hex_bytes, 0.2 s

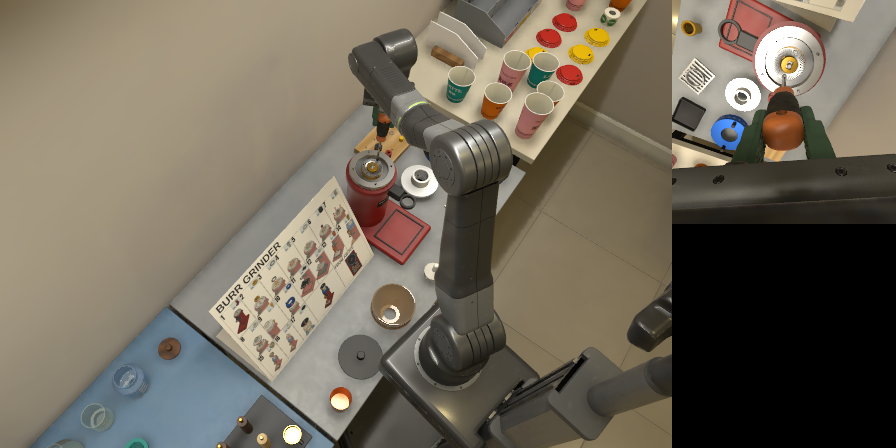R 149 1017 834, 0 100 0, -99 0 13, 31. Base. Camera 1450, 3 88 47, 100 -3 0

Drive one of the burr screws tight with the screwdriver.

8038058218017F5BCBFFF800800800
